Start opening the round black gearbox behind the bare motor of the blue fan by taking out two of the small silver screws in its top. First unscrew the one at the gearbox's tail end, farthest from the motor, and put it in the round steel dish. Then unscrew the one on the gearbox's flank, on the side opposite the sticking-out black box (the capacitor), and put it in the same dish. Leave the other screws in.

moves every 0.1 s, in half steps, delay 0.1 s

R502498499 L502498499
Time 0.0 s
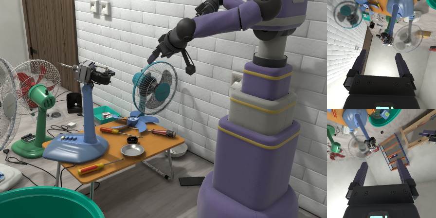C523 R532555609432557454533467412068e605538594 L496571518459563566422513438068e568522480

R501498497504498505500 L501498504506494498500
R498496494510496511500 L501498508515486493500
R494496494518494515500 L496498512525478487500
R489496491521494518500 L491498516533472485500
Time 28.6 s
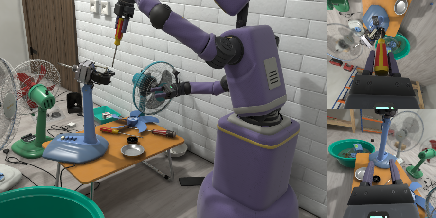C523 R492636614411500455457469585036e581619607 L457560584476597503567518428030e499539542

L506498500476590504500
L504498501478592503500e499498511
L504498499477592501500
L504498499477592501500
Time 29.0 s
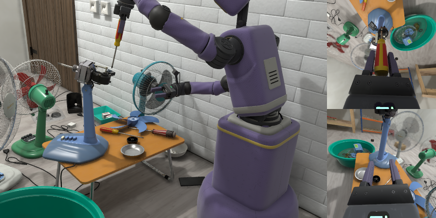C523 R492636614411500455457469585036e581619607 L457561584475597502506504400030e499539542

L504500499478592503500
L504498499482570504500
L504498499492532501500
L504498501498508501500
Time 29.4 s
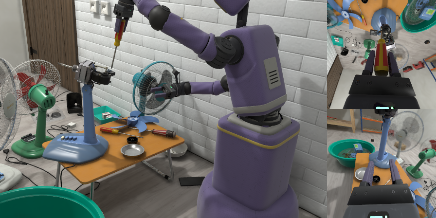C523 R492636614411500455457469585036e580618607 L457561584475597502445488417030e499540542

hold
L506498498500500500500
L502508499
L496526501
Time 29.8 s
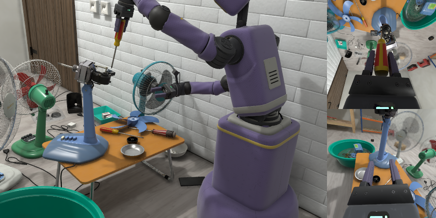C523 R492636614411500455457469585036e580618607 L457561584476597502442487420030e499540542

L496530501499500498500
L497520499
L499512498e499504504
L502512499e499502504
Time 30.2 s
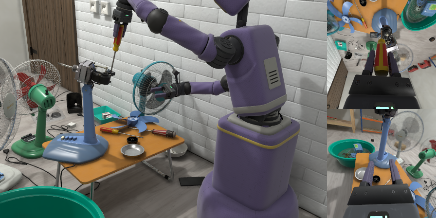C523 R492636614411500455457469585036e580618607 L455566584477597502442488420030e497543541

L503510495503492501500
L503510489506478500500
L502510487511452496500
L501510491515422495500
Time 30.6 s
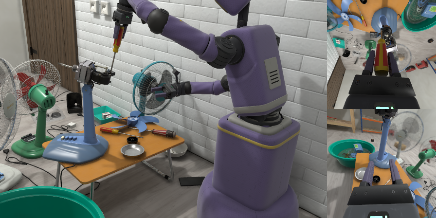C523 R492636614411500455458469585036e580618607 L456567583475597504447490415030e497543538

L499508496520404496500
L499508496520400497500e501500508
L499508496521398499500e502496506
L498508494521396499500
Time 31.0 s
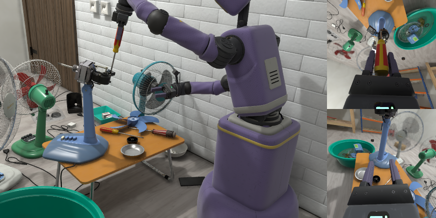C523 R492636614411500455458469585036e580618607 L456567583477597504509506401030e497543538

L496508495520398497500
L498508494520398497500
L501508496520396497500
L501508496521398495500
